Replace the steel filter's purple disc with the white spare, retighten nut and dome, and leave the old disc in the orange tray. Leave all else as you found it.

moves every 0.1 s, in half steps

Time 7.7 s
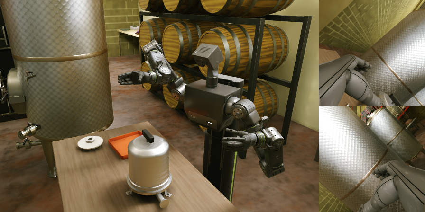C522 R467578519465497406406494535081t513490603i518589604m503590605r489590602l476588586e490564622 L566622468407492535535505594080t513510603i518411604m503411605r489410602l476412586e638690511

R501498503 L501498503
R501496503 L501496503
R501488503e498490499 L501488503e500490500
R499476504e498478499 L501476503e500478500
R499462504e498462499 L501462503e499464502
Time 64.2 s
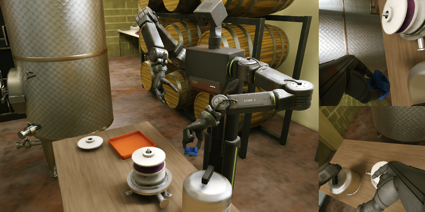C522 R514594504571558459430554453043t513501605i512578606m505537563r492534556l482533550e484519599 L529626448487571431598500482013t513480604i512445605m505462553r491465547l482465543e631582473

R574512424442466458500e471560432
R526508416434494476500e473564433
R483518415437516496500e476566435
R444536423448538515500e482564437
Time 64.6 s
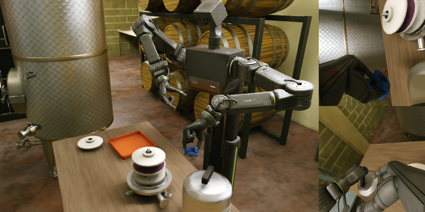C522 R519595490580532449440543433043t513501605i512578606m505537563r492534556l482533550e480528588 L529626448487571431598500482013t513480604i512445605m505462553r491465547l482465543e631582473

R412560437463552533500e486564442
R397578459481558545500e491560446
R393592483501560552500e494556452
R399598506517556553500e498552457
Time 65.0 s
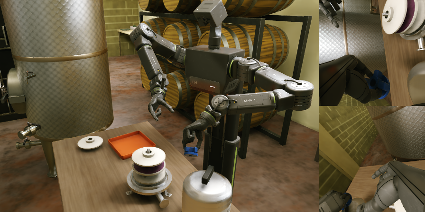C522 R503608482552541425415519451043t513501605i512578606m505537563r492534556l482533550e478538580 L529626448487571431598500482013t513480604i512445605m505462553r491465547l482465543e631582473

R408598524527550550500e499546463
R423588535533540544500e503538468
R441574537531532536500e501534474
R459554532528524526500e504522481
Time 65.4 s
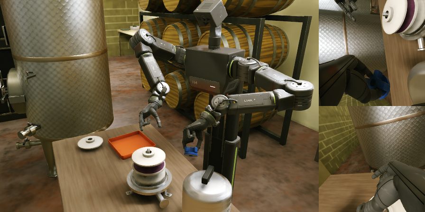C522 R490622486524562426404504473043t513501605i512578606m505537563r492534556l482533550e478544575 L529626448487571431598500482013t513480604i512445605m505462553r491465547l482465543e631582473

R476534525519514518500e503516485
R487518515510508510500
Lt500485496i503517494r500499500l500499500
hold
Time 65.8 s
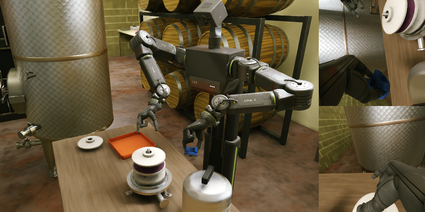C522 R487626488516568429403500477043t513501605i512578606m505537563r492534556l482533550e478546573 L529626448487571431598500482014t512480604i513445605m505462553r491465547l481465543e631582473

R499498504
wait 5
R499498504
hold
hold
R499514504
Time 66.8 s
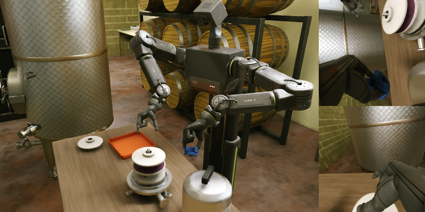C522 R487626489516568429403500478043t513501605i512578606m505537563r492534556l482533550e478546573 L529626448487571431598500482014t512480604i513446605m505462553r491464547l481465543e631582473

R501534503
R501562503
R501582503
R501596506
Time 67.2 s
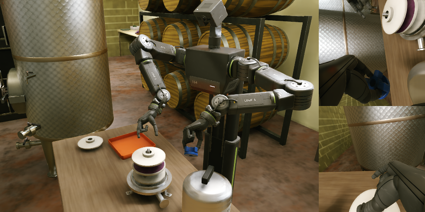C522 R487634488516568429403500478043t513501605i512578606m505537563r492534556l482533550e477552571 L529626448487571431598500482014t512480604i513446605m505462553r491464547l481465543e631582473

R501598506
R501592506e486592488
R501580506e485588497
R499560504e486574503
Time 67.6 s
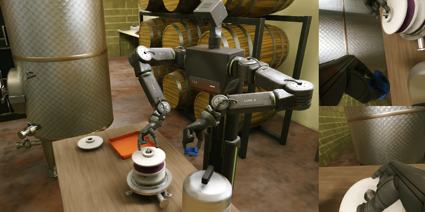C522 R487649489516568429403500477043t513501605i512578606m505537563r492534556l482533550e476566568 L529626448487571431598500482014t512480604i513446605m505462553r491464547l481465543e631582473

R499540504e494548501
R499522504 Lt502485496e498498499
hold
hold
